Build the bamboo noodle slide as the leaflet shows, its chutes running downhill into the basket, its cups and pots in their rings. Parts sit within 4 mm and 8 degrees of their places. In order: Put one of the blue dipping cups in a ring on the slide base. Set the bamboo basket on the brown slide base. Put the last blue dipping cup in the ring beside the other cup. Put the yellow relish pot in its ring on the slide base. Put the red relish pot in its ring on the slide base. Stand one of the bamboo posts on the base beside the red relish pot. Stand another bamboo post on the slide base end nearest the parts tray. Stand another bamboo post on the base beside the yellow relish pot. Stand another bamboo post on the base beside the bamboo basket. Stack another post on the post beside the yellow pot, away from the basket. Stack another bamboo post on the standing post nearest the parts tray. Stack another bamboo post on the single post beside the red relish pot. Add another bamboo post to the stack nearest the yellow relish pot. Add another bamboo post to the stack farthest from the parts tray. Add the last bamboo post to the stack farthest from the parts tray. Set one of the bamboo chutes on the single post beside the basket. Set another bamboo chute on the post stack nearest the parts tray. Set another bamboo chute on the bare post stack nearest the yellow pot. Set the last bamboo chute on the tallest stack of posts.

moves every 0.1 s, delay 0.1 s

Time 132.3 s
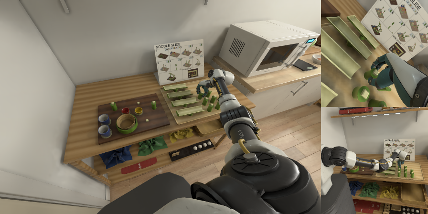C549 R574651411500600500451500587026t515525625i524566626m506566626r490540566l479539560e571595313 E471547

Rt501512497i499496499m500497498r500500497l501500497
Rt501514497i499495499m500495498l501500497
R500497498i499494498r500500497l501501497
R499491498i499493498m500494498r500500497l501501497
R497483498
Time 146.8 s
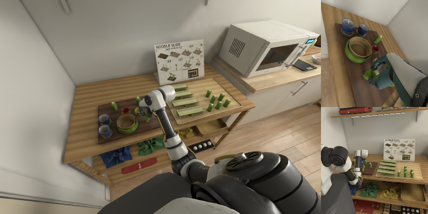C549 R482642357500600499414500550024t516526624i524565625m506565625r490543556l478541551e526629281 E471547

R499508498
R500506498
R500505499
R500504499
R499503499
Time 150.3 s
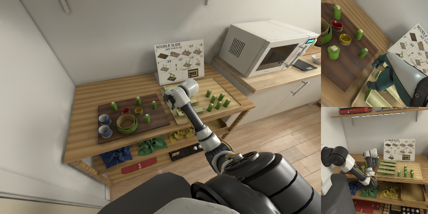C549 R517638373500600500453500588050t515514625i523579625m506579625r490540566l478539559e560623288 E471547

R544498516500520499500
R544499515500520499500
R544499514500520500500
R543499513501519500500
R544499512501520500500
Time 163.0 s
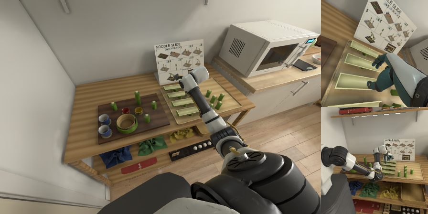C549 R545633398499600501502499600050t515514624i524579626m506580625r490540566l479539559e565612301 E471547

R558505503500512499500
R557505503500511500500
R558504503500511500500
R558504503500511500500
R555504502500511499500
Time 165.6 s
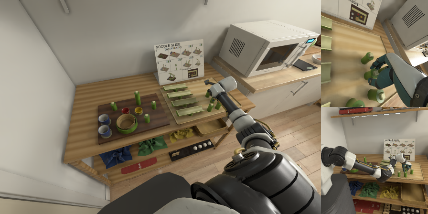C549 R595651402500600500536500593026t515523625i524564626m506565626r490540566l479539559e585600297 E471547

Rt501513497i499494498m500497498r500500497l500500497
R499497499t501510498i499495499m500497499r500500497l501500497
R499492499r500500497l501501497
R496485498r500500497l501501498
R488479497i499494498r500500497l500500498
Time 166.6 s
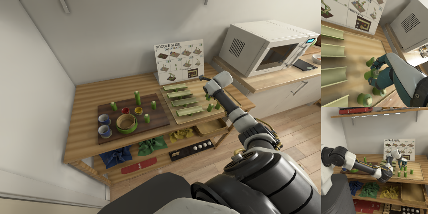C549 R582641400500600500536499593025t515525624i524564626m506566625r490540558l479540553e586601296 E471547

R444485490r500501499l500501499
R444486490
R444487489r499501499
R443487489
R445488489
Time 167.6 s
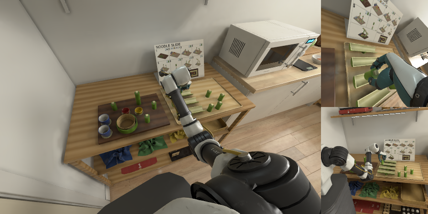C549 R528628390500600500537499593024t515525624i524564626m506565625r490543556l478542551e540619300 E471547

R444487489
R446487489
R451489490500499500500
R458490491
R468492494
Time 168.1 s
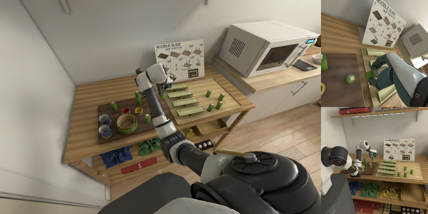C549 R501623385501600500536500593024t515525624i524564626m506565625r490543556l478542551e513617297 E471547

R477494495
R488496497
hold
hold
hold
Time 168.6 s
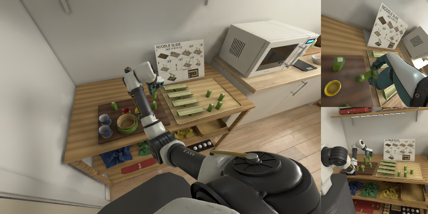C549 R491621384500600500536500593024t515525624i524564626m506565625r490543556l478542551e504614296 E471547

R500505498500501501500
R500511498
R501517498501502502500
R501516499
R501516499
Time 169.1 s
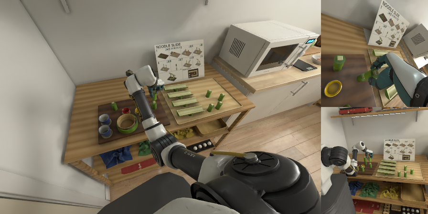C549 R492626383498600501538500593024t515525624i524564626m506565625r490543556l478542551e506615294 E471547

R500513499
R499510499
R499507499
R499506498
R500505498
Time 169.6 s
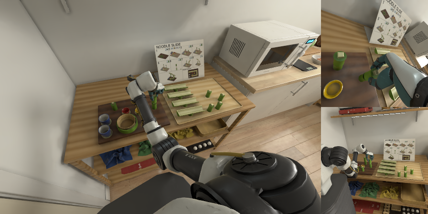C549 R492633384498600501538500593024t515525624i524564626m506565625r490543556l478542551e507618292 E471547

R500504499
R500503499
hold
hold
Rt501509499i499495499m500497499
Rt500503500i500498500m500499500
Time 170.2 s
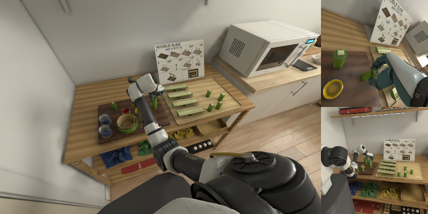C549 R492635384498600501538500593025t515525624i524564626m506565625r490543556l478542551e508619291 E471547

Rt500499500i500501500m500501500
Rt500497500i500503500m500503500
Rt500495500i500505500m500505500
Rt500488499i500516499m500513500r500498504l500500503
Rt500492499i500513499l500499503
Rt500496500i499508500m500507500r500498507l501498506
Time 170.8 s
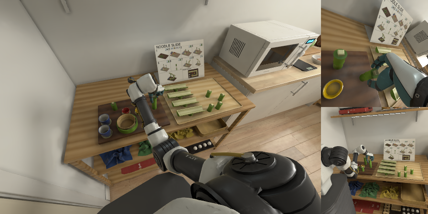C549 R492635383498600501538500593044t515516624i524575626m506575625r490542558l478541553e508619291 E471547

Rr500499504l500499503
Rr500500504l500500503
Rr500500502l500500502
Rr500500502
R499496499r500500502
R500491499l501500501
R501483499r500499501
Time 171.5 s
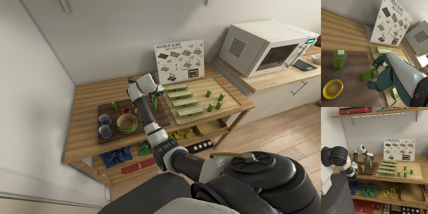C549 R492635383498600501538500593050t515514624i523580626m506579625r490541565l478540558e508619291 E471547

R505475500
R512471501l500499501
R531480505
R548494508
R558504510
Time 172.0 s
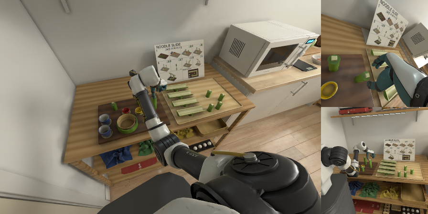C549 R497625385498600501538500593050t515514624i523580626m506579625r490540566l479539560e511617296 E471547

R559505511
R558505511
R558505510
R558505510500500499500
R559505510
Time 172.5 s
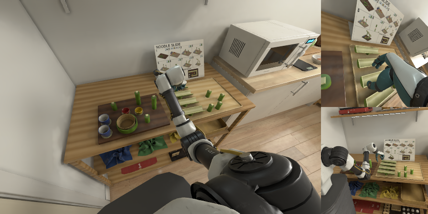C549 R526628390498600501538500593050t515514624i523580626m506579625r490540566l478539560e539619300 E471547

R559505510
R559505510
R558505510
R558505510
R558505510
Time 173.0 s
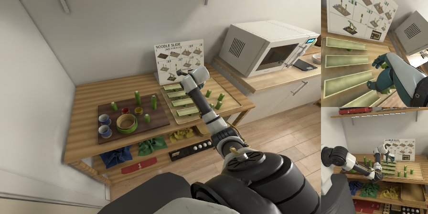C549 R555632396499600500537500593050t515514624i523580626m506579625r490540566l478539560e568611300 E471547

R558505510500499499500
R558505511
R558505511
R557505510
R557505510
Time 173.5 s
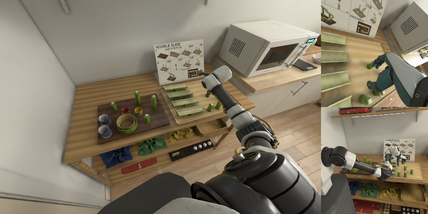C549 R584636402499600500537500593050t515514624i523580626m506579625r490540566l478539560e586598299 E471547

R552504509
R543503507
R531502505
R521501503
R510500501
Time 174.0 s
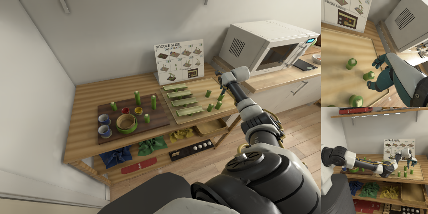C549 R608638407499600500537500593050t515514624i523580626m506579625r490540566l478539560e587592303 E471547

hold
R499498498
hold
hold
hold
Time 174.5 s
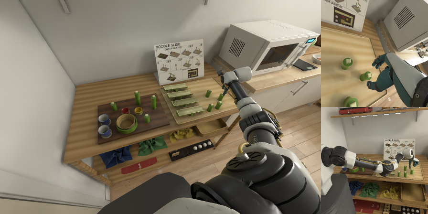C549 R611639407500600500537500593050t515514624i523580626m506579625r490540566l478539560e586592304 E471547

hold
R499497498
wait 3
R499505498t500505500i500495500m500495500
R499514498
R499521498t500505500i500494500m500495500
R499522498t500504500i500494500m500495500
R499519498t500504500i500494500m500495500
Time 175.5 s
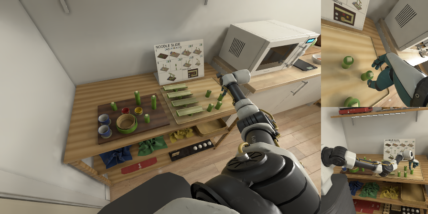C549 R611644407500600500537500593040t515519624i523575626m506574625r490540566l478539560e584593305 E471547

R499513498t500504500i500493500m500495500
R499506498t500504500i500493500m500495500
Rt500504500i500493499m500495500
Rt500505500i500493499m500495500
Rt499500500i500499500m500495500
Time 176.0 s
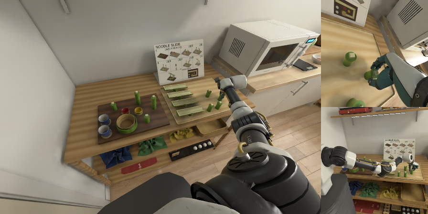C549 R611651407500600500537500593028t515523625i524565626m506567625r490540566l478539560e581595306 E471547

Rt500505499i500498499m500499499l500500499
Rt501510498i499496499m500498499r500501498l501501498
Rr500500497l501500497
R499497498t501510498i499494499m500496499r500500497l501501497
R499491498r500500497
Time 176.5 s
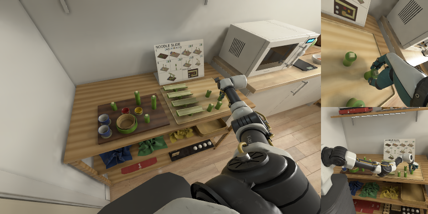C549 R611651407500600500537500593025t515524625i524564626m506565625r490540564l479539558e581595306 E471547

R497484498500499499500r500500497l500500498
R489478496500497499500r500500497l500500498
R478478495500495500500
R463480492500491500500r500501497l500501498
R451482491500488500500
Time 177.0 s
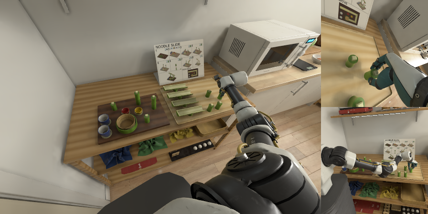C549 R607644406500600500533500594025t515524625i524564626m506565625r490540560l479540554e585595303 E471547

R444484490500487501500
R443484491500486501500t501511498m500496498r500501498l500501498
R443485491500486500500t501512497i499493498m500495498
R443485491500486500500t501513497i499492498
R444485491500486501500r499501499
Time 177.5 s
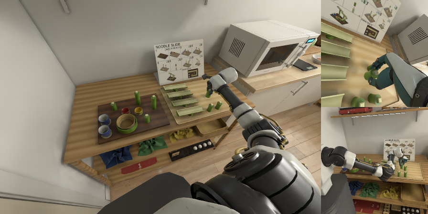C549 R581637403501600501512499599025t515525625i524564626m506565625r490541557l478541552e589596298 E471547

R444484491500486501500
R443485491499486501500r499502499
R443485491499486500500
R443485491500486500500
R443485491500487500500
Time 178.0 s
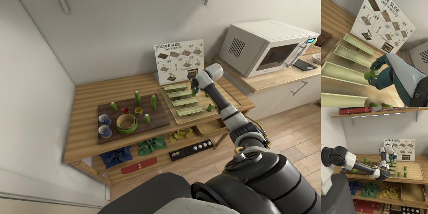C549 R556631399500600500491500600024t515525624i524563626m506565625r490543556l478542551e579604300 E471547

R443485491500487500500
R443484491500486500500
R444485490500486500500
R444484490500486501500
R444485490500486501500
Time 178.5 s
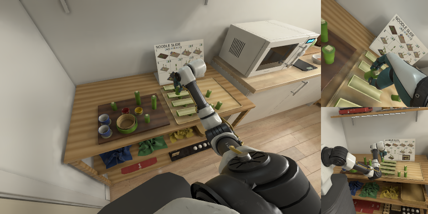C549 R526624394500600500466500594024t515525624i524563626m506565625r489543556l478542551e558612305 E471547

R444485491500486500500
R444486491500487500500
R443486490500487500500t502513497
R443489490500486500500
R443492490500486500500
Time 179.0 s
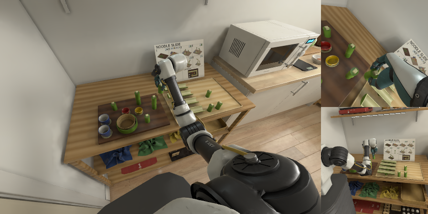C549 R501618391500600500447500585024t515525624i524563626m506565625r489543556l478542551e532612308 E471547

R443496490500486500500
R443498490500486500500
R442500490500486500500
R443500491500486500500
R442502490501486501500
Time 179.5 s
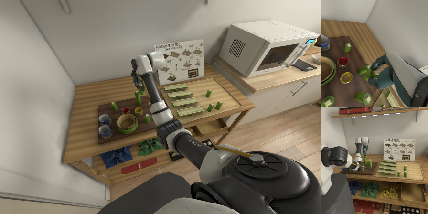C549 R470616386500600500426500568024t515525624i524563626m506565625r489543556l478542551e509607306 E471547

R443504491501486501500
R443506490500487500500
R444505490500487500500
R450504491501488500500
R458503492501490501500
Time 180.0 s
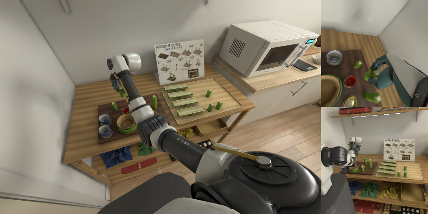C549 R441619382500600499412500548024t515525624i524563626m506565625r489543556l478542551e493597304 E471547

R468502494500492501500
R477501495500494501500
R488500497
Rt503513497i498492497
hold
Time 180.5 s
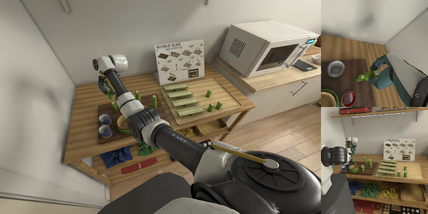C549 R427621380500600500407500536024t515525624i524563626m506565625r489543556l478542551e487589305 E471547

hold
hold
hold
R500499499
hold
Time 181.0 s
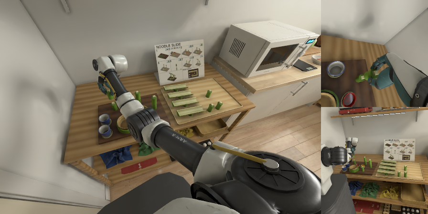C549 R427621380499600500407499537024t517525625i524564626m506565625r489543556l478542551e487589305 E471547

hold
hold
R500504499500500499500t500513497
R499511499
R499516499499500499500
R498518499
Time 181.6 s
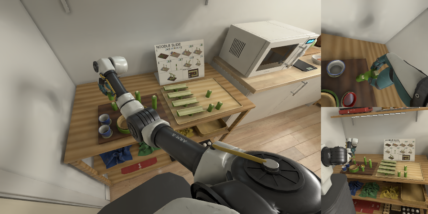C549 R427623380500600500407500537024t516525625i524564626m506565625r489543556l478542551e487589305 E471547

R499516499
R499513499
R500510499
R500507498
R500506498
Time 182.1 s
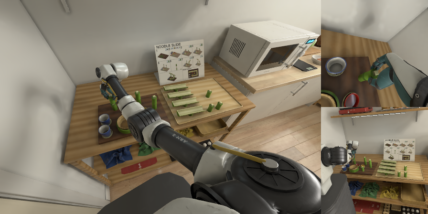C549 R426632380500600499407501537024t516525625i524564626m506565625r489543556l478542551e487590305 E471547

R500504498
R500504499
R500503499
hold
R500500498
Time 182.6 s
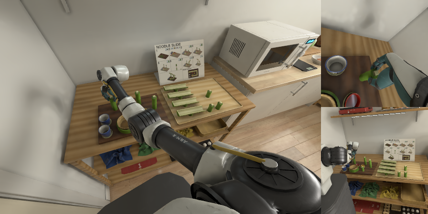C549 R426635380500600499407501537024t516525625i524564626m506565625r489543556l478542551e488590305 E471547

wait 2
Rt501506499i499496499m500497499
Rt501500500i500499500m500499500
Rt500498500i500502500m500502500
Rt500496500i500504500m500505500
Rt499491500i500513500m500512500r500499502l500499502
Rt499490500i500515500m500513500r501496503l500499504
Rt500494500i500510500m500509500r500499505l500499503
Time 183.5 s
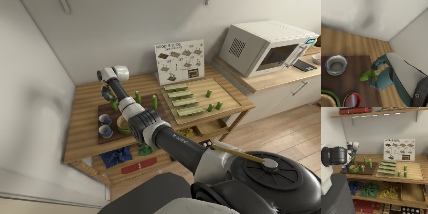C549 R427635380500600499407501537035t516519625i524569626m506571625r490543556l478541552e488591305 E471547

Rr500499503l501499505
Rt500501500r500501505
Rl501499504
Rr500501503l500500502
R499497499r500500502l500500501
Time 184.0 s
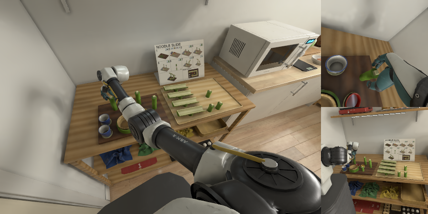C549 R427635380500600499407501537050t515514625i524579626m506580625r490541563l478539558e488591305 E471547

R499493499
R500487498r500499501
R502479498500501500500r500499501
R505470498500502500500
R516471499500506500500
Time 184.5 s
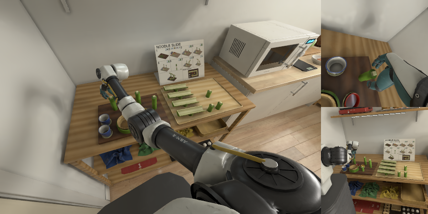C549 R427632380500600499407501537050t515514625i524579626m506580625r490541565l478539559e488590305 E471547

R533480500500512500500
R547493501500517500500
R553497501500520500500
R554498501500520500500
R554498501500520499500
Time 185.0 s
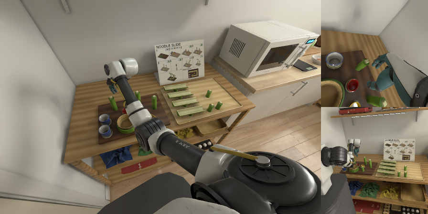C549 R443623381499600499417500556050t515514625i524579626m506580625r490540566l478539559e494601301 E471547

R554499501500520499500
R554499501500521499500
R554501501500520500500
R554502501500520500500
R554503501499520499500
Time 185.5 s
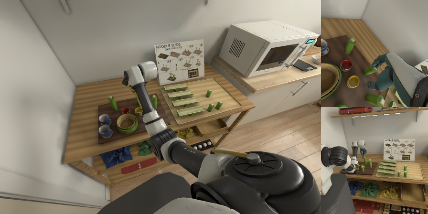C549 R470623382499600500442500581050t515514625i524579626m506580625r490540566l478539559e507613298 E471547

R554503501499521499500
R554503501500520499500
R554504501500520500500
R554505501500520500500
R554505501500520499500
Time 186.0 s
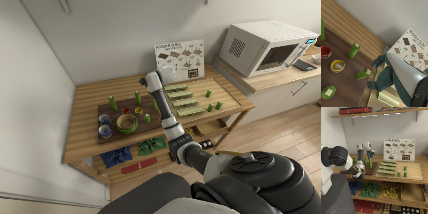C549 R494626383499600499469500595050t515514625i524579626m506580625r490540566l478539559e525620297 E471547

R553505501500520499500
R553505501500520499500
R553505500500521500500
R553505500500520500500
R554505501500520499500
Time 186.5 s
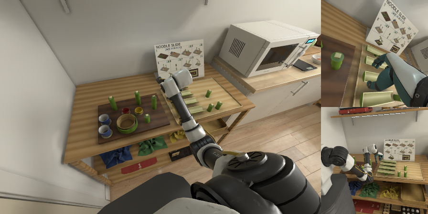C549 R521629384499600499504501600050t515514625i524579626m506580625r490540566l478539559e548621296 E471547

R554505501500520499500
R554505501500521499500
R554505501501520500500
R554505501501520500500
R554505501500520499500
